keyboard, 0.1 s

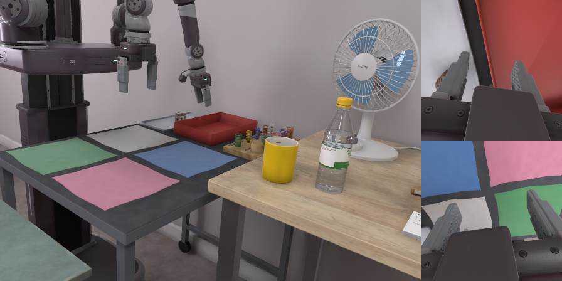R -199 176 1043, 0 100 0, -62 0 -78, 94. L -8 307 1545, 24 96 13, 50 0 -87, 61. Base. Camera 421, 2 30 95, 100 -7 0

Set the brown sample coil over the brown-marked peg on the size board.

L> a20 r1 w6 q3
